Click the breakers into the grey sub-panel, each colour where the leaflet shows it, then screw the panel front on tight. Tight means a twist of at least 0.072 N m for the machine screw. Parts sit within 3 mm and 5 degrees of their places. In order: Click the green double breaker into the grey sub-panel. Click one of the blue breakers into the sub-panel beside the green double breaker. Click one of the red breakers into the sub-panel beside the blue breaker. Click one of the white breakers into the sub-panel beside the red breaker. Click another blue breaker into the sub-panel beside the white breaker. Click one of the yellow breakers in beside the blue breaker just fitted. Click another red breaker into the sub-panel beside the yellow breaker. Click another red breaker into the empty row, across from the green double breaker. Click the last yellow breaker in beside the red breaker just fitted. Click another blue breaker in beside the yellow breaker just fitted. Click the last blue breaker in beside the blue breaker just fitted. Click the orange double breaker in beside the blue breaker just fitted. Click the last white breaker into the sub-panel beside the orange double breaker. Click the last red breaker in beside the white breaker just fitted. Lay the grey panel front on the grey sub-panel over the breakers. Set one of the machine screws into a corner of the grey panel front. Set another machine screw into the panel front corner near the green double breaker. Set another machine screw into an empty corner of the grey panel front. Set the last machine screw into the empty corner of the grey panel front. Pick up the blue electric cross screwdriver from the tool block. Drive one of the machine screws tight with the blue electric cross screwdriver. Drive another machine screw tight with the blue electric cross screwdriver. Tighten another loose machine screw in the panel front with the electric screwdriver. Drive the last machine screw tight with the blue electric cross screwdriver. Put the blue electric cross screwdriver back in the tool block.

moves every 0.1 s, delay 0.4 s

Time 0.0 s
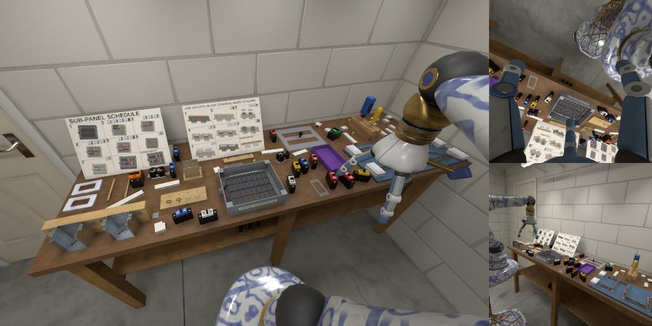C542 R578586323500600500403500475142t500418647i571541647m429541647e568545245

hold
R500497500
R500490500e500491500
R500482500e500482500
R500478500e500478500
R500479500e500479500
R500483500e500481499
R500491500e501489499
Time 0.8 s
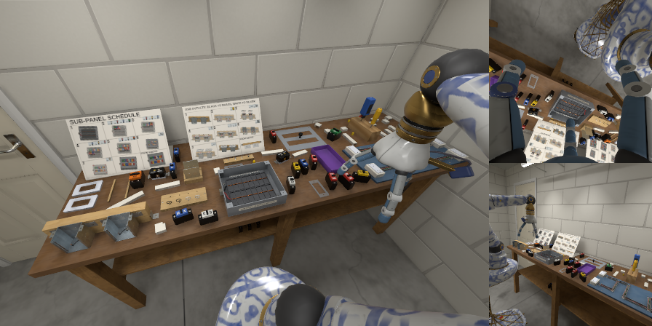C542 R578586323500600500403500475142t500418647i571541647m429541647e568545245

hold
hold
hold
hold
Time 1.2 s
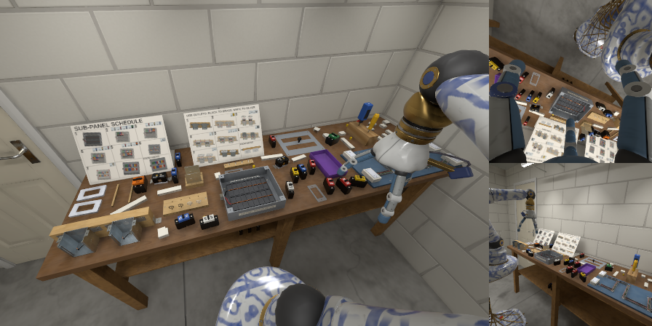C542 R578587323500600500403500475142t500418647i571541647m429541647e568545245

hold
B501497500
B503491500
B506484500
B509477501
B511471501
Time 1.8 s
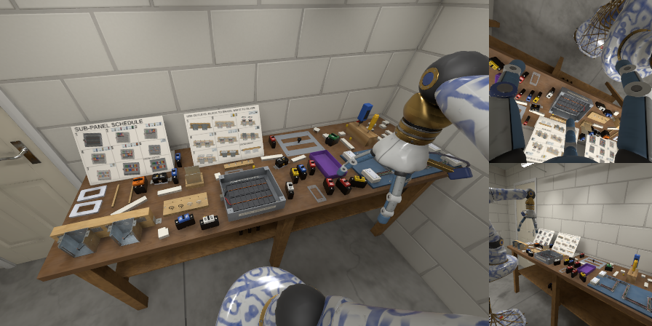C542 R578586323500600500403500475142t500418647i571541647m429541647e568545245

B513464500
B516458500
B518453501
B519448501
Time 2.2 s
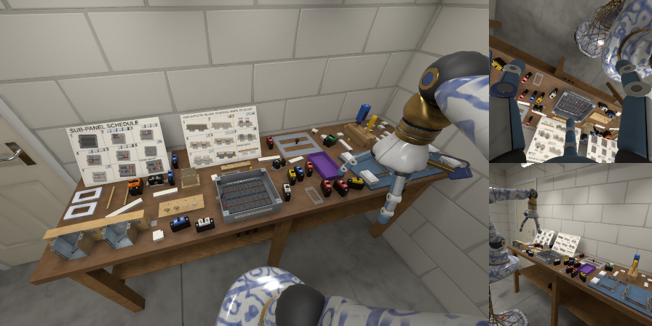C542 R578586323500600500403500475142t500418647i571541647m429541647e570545246

R500500500 B521443501
B523439501
B524436501
B524435501
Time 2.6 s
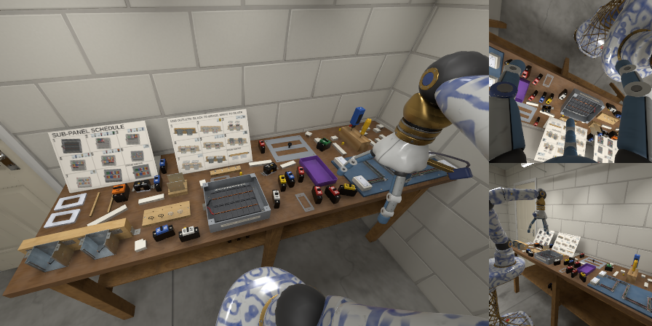C542 R578586323500600500403500475142t500418647i571541647m429541647e571545247

B525433501
B526431501
B526431502
B525432502
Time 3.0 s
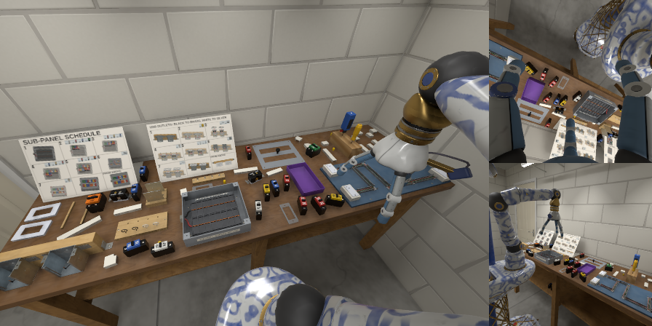C542 R578586323500600500403500475142t500418647i571541647m429541647e571545247

B524434501
B524436501
B523438501
B522442501
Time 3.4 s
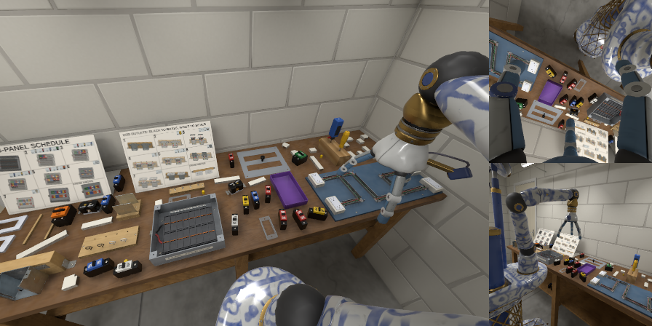C542 R578586323500600500403500475142t500418647i571541647m429541647e571545247

B520446501
B518450501
B516456501
B515462500
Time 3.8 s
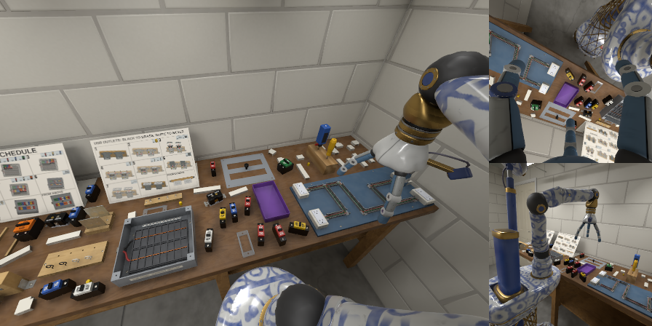C542 R578586323500600500403500475142t500418647i571541647m429541647e570545247

B512468500
B510474501
B507481501
B504488500
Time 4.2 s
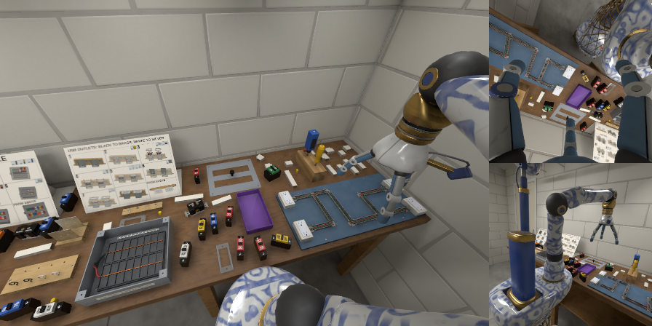C542 R578587323500600500403500475142t500418647i571541647m429541647e569545246

hold
hold
hold
hold
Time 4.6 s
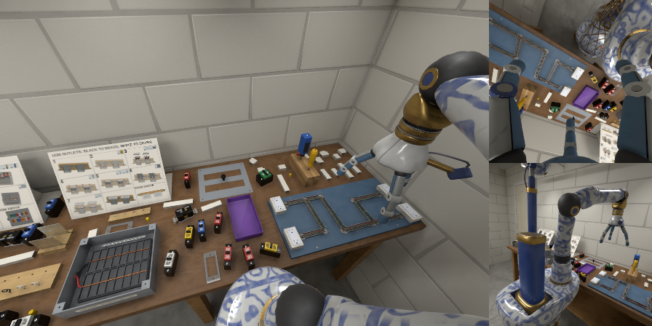C542 R578587323500600500403500475142t500418647i571541647m429541647e568545245

hold
hold
hold
Rt500502499i496498500m504498500
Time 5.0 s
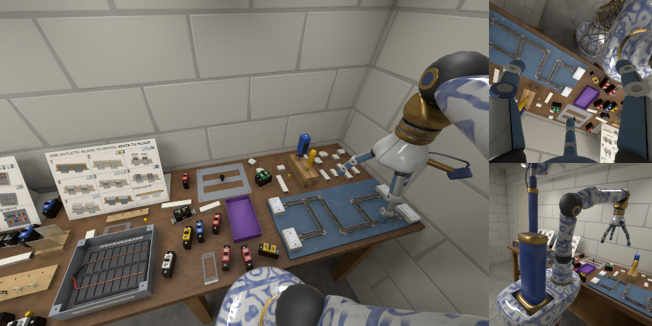C542 R578586323500600500403500475142t500418647i571541647m429541647e568545245

Ri480489506m520489506
Rt500503500i480488506m520488506
Rt500506501i480488504m520488504
Rt500507501i479488502m521488502
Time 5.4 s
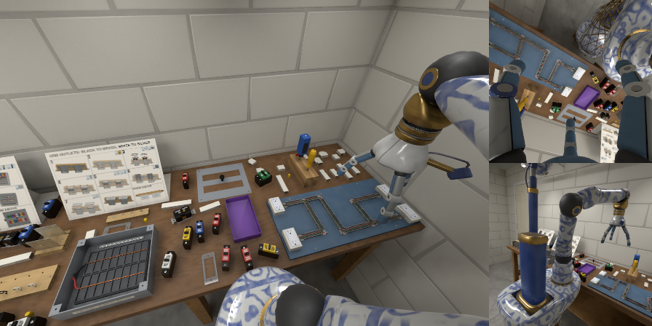C542 R578586323500600500403500475142t500419647i570540647m430540647e568545245

Rt500506501i479488500m521488500
Rt500507500i480488498m520488498
Rt500508500i480489497m520489497
Rt500511500i482490496m518490496
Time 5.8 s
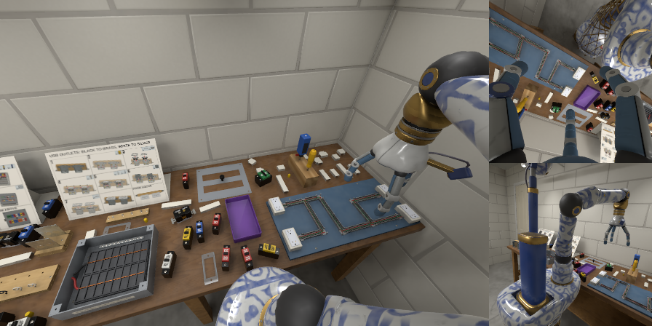C542 R578586323500600500403500475105t500425647i546527652m454527652e568545245

Rt500508499i484491496m516491496
Ri488493496m512493496
hold
Ri496498499
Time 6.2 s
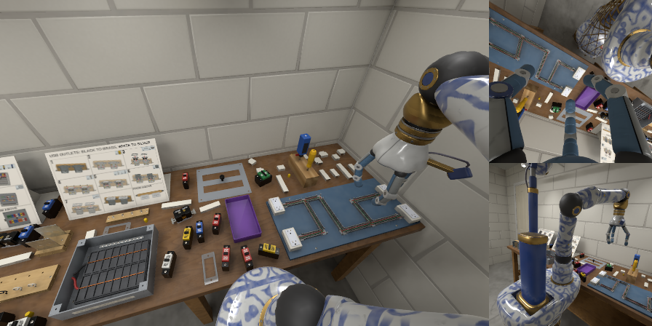C542 R578586323500600500403500475062t500435647i522513650m478513650e568545245

R499498501500502499500
R497494504501505498500
R494489509503510497500
R491484514504516495500
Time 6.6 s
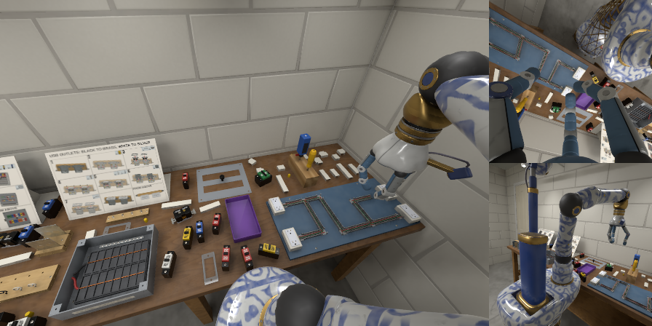C542 R578586323500600500403500475041t500440646i511506647m489506647e568545245

R487480519505521493500
R482477525507525492500
R478477532508529492500
R473479540510532493500e457484530
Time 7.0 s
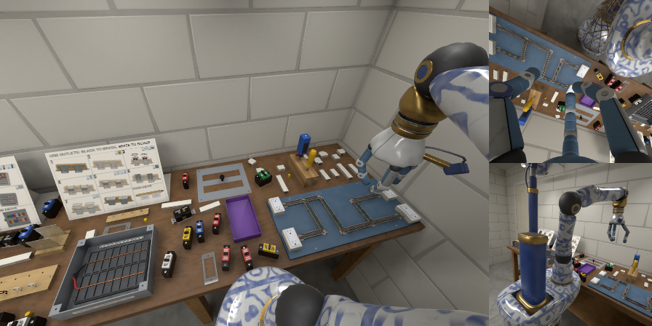C542 R576582326505600503401506490040t500440646i510506647m489506646e562542247

R468485548512534493500e454486536
R465493554512535494500e455491543
R463503561513536496500
R462516567514536498500
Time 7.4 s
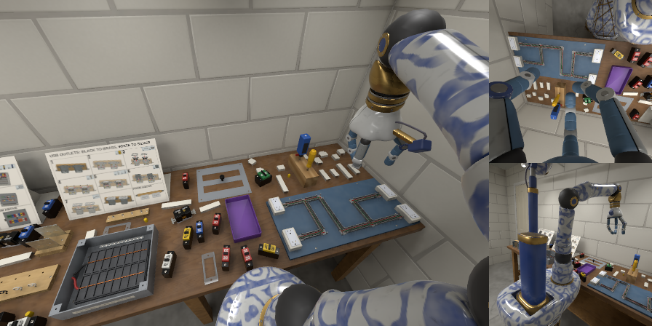C542 R567572340519598509407516532040t500440646i510506647m489506646e547535257

R462530571514536500500e466510560
R465543571514537503500e475517563
R471557569513537506500e483523564
R475567564512536508500e489529562
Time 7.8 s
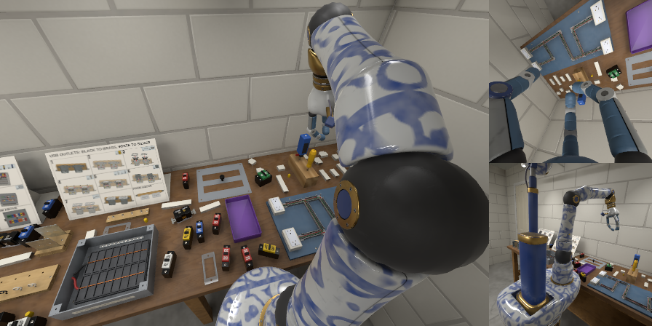C542 R552573365532594512438511578040t500440646i510506647m489506646e528533279

R478574558511537510500e496533559
R483579551509537512500e502537555
R488580543507536513500e508539549
R491577534506534514500e512538542
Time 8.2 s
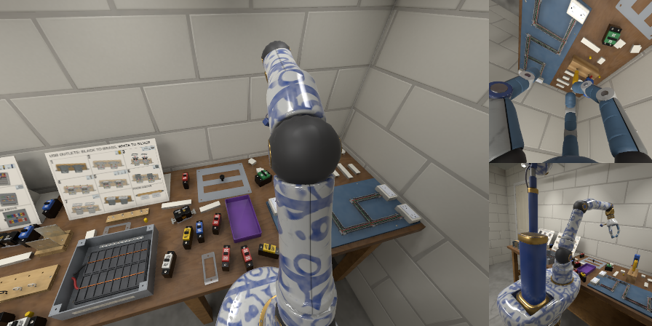C542 R538596395532594510489494599040t500440646i510506647m489506646e519543307

R493572527504533513500e515537534
R495564520503531512500e516534528
R497555515502527511500e516530522
R498544510501522510500e514525516
